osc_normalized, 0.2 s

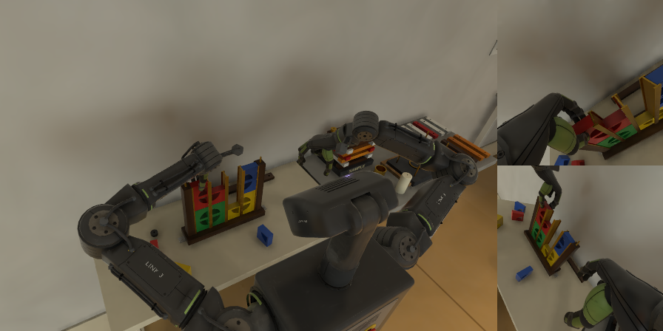R 385 -253 1052, 1 1 -100, 90 43 2, 70, tips 15 4 125, 24 89 126, 6 89 126, -10 40 66, -21 39 60. L 518 87 1005, 2 0 -100, -100 -1 -2, 20, tips 14 -29 124, 24 -64 126, 6 -64 125, -10 -43 56, -22 -42 51. Base. Camera -190 346 1736, 64 -40 -66, -49 -87 5

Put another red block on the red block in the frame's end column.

[0.000, 0.000, 0.000, 0.000, 0.000, 0.000, -0.46, 0.000, 0.000, 0.000, 0.000, 0.000, 0.000, 0.000, 0.000, 0.000, 0.000, 0.000, 0.000, 0.000, 0.000, 0.000, 0.000, 0.000, 0.000, 0.000, 0.000, 0.000, 0.48, -0.001, 0.033, 0.001, 0.000, -0.033, 0.001, 0.001, -0.033, 0.001, 0.000, 0.000, 0.000, 0.000, 0.000, 0.000, 0.000, 0.000, 0.000]
